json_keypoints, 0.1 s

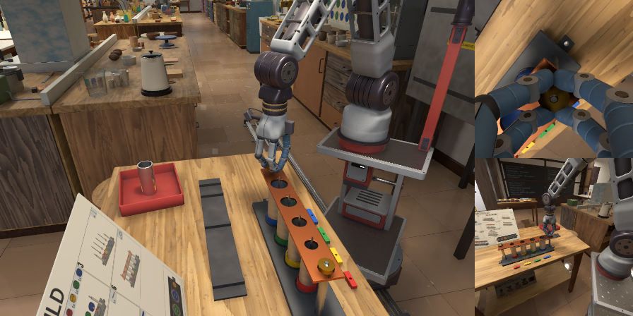R 698 -124 149, 0 0 -100, -100 4 0, 0, tips 19 -6 145, 18 7 144, -18 7 145, -18 -6 145. Base. Camera 1343 219 572, -71 -51 -48, -57 82 -2
{"arm": {"points": [697.9, -124.0, 268.9, 707.5, -124.2, 148.8, 687.5, -123.4, 148.9], "thumb": [18.9, -6.3, 144.6], "index": [18.4, 6.6, 144.5], "middle": [-18.4, 6.7, 144.8], "ring": [-18.4, -6.2, 145.1]}, "base": [0.0, 0.0, 0.000]}

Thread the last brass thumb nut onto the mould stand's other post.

{"arm": {"points": [697.9, -124.0, 268.8, 711.4, -122.7, 148.8, 683.5, -125.0, 148.9], "thumb": [18.9, -13.4, 146.6], "index": [18.4, 13.2, 146.5], "middle": [-18.4, 13.2, 146.3], "ring": [-18.4, -12.7, 146.1]}, "base": [-0.1, 0.0, 0.000]}
